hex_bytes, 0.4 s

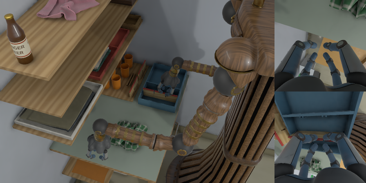R 174 1491 1376, -24 97 5, 37 13 -92, 33, tips 0 -26 179, 26 0 179, 0 26 178, -26 0 179. L -248 1442 851, -17 98 5, 75 9 66, 37, tips 0 28 179, 28 0 179, 0 -28 179, -29 0 179. Base. Camera 1594, -1 74 68, 100 2 0

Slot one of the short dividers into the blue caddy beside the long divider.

6E46EC6DA81C7F6B15D5A800800800800800800800800800800800800800800800800800800CEB800800800800800800800800800800800800800800800
